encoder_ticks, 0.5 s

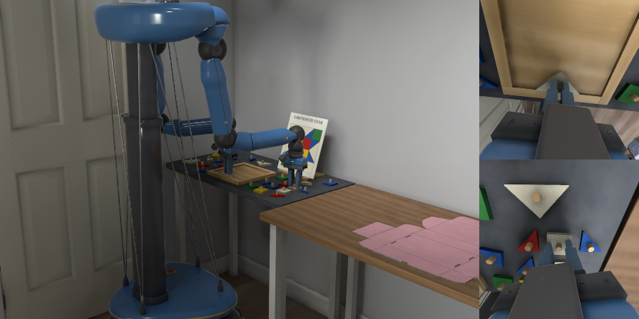R joints 20 2 92 0 -95 -35, 429 -342 25, 0 0 -100, 26 -97 0, 26. L joints -47 -4 101 0 -97 44, 308 -29 38, 0 0 -100, -6 -100 0, 11. Torso joints 696. Base. Camera -1365 -2098 810, 62 74 -26, 77 -64 0
2275,2075,3099,2048,969,1649,26,1513,2006,3200,2048,939,2543,11,696,0,0,2048

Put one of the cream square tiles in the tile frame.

2275,2075,3099,2048,969,1648,0,1512,2007,3199,2048,940,2543,26,696,0,0,2048
